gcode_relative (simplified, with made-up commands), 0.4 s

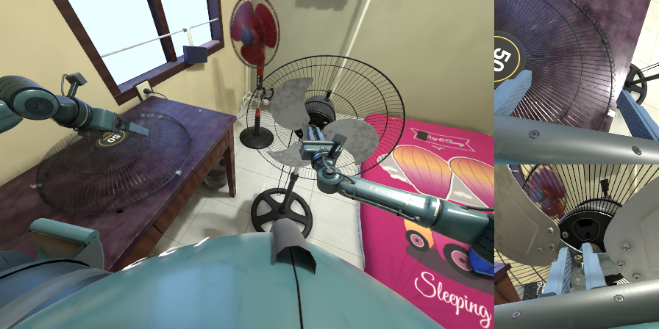R 622 -119 879, 99 15 3, 15 -99 1, 16. L 439 458 932, 61 -2 -79, 1 -100 4, 110. Base. Head 11 49. Camera 106 15 1246, 65 13 -75, 20 -98 0

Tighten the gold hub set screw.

T1 G91 G1 X-0.3 Y0.1 Z-1.0 A0.2 B0.0 C1.4 S7.1
